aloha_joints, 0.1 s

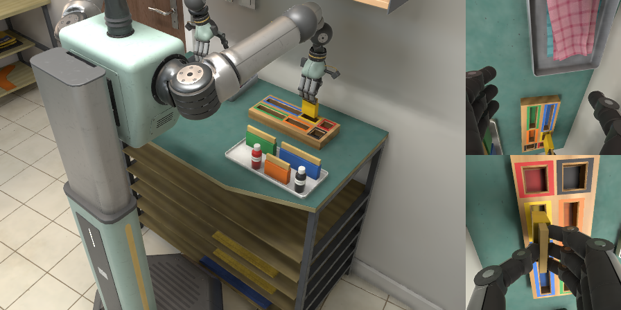R joints 106 14 -132 57 -70 36 -49, 662 -217 127, -8 -1 -100, -100 -1 8, 3, tips 0 -11 144, 23 12 146, 0 9 146, -23 7 147. L joints 117 40 -116 108 -63 7 -21, 575 167 197, 24 -14 -96, 97 2 24, 110, tips 0 65 145, 23 -62 147, 0 -63 146, -23 -63 147. Torso joints 770. Base. Camera -571 -910 1016, 58 50 -64, 65 -76 -1
[2.037, 0.694, -2.018, 1.893, -1.098, 0.115, -0.366, 0.87, 0.000, 0.065, 0.145, 0.023, -0.062, 0.147, 0.000, -0.063, 0.146, -0.023, -0.063, 0.147, 1.845, 0.240, -2.296, 0.989, -1.219, 0.622, -0.848, 0.02, 0.000, -0.011, 0.144, 0.023, 0.012, 0.146, 0.000, 0.009, 0.146, -0.023, 0.007, 0.147, 0.770, 0.000, 0.000, 0.000]

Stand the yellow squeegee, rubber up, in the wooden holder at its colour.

[2.037, 0.694, -2.018, 1.894, -1.098, 0.115, -0.366, 0.87, 0.000, 0.065, 0.145, 0.023, -0.063, 0.147, 0.000, -0.063, 0.146, -0.023, -0.062, 0.146, 1.837, 0.230, -2.313, 0.976, -1.209, 0.640, -0.889, 0.00, 0.000, 0.016, 0.129, 0.023, -0.002, 0.140, 0.000, -0.006, 0.139, -0.023, -0.010, 0.139, 0.770, 0.000, 0.000, 0.000]
